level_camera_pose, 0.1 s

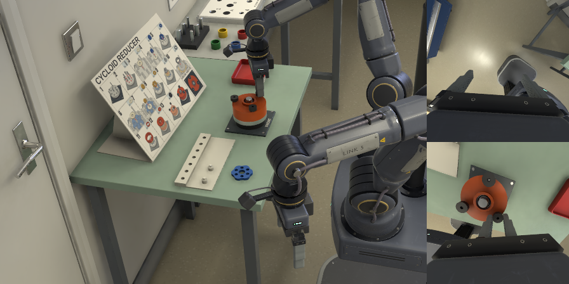R 43 1087 1662, 0 100 0, -10 0 100, 23. L 69 986 928, 0 100 0, -19 0 98, 110. Base. Camera 1186, -6 61 79, 100 9 0
R511772665500600500490500600023 L517746482500600500481500598110 B500500500

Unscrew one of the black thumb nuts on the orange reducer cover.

R510772665500600500448500585012
